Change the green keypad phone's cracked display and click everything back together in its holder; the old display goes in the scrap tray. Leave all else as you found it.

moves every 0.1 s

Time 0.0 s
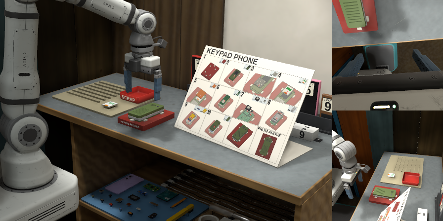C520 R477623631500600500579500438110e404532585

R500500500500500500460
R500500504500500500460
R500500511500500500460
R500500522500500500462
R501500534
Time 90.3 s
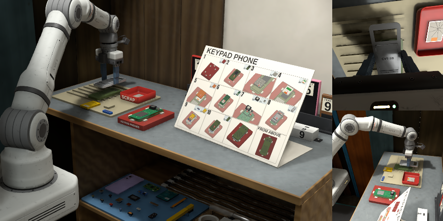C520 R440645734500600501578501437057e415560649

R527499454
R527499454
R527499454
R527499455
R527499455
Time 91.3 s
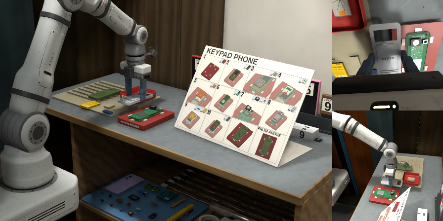C520 R469645685500600500578500438057e423542618

R523500461
R519502467500499500500
R513505478
R507508489
R502506496
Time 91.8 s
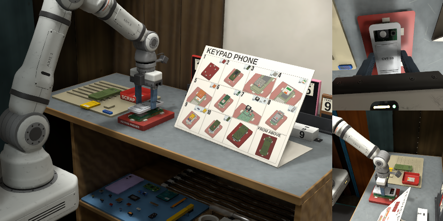C520 R478647670500600500579501439057e425541612

R500502499
hold
hold
R500504500
R499507500
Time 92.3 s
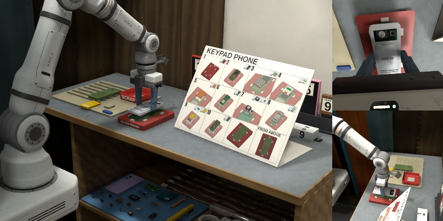C520 R478648670500600500579500439057e425541612

R499508500
R500506500
R500505500
R500504500
R500503500
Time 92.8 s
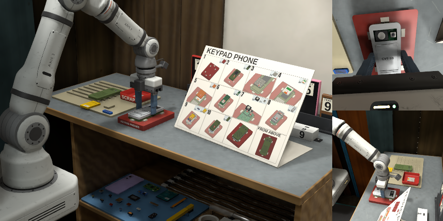C520 R478651670500600500579500439057e426542613

R500503499
R499507500
R500511500
R500515500
R499518500
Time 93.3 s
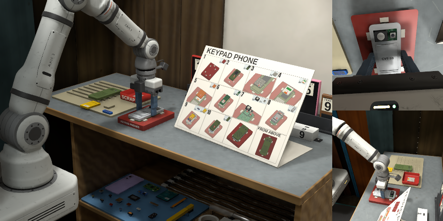C520 R478652670500600501579500439057e427542614

R499519500
hold
hold
R499509500
R499500500
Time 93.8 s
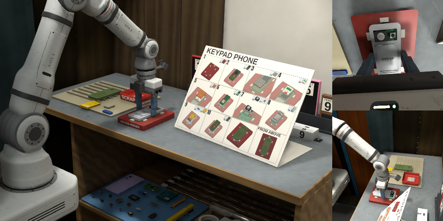C520 R478652670501600501579500439057e426542614

R499499500
hold
R499498500
hold
R500500500500500500500
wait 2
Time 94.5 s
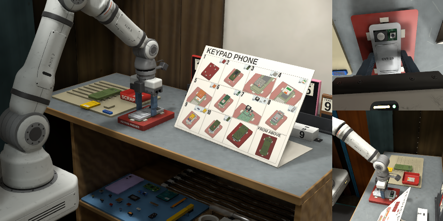C520 R478652670501600501579500439057e426542613

hold
R500500500500500500510
R500500500500500500509
hold
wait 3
R499493500
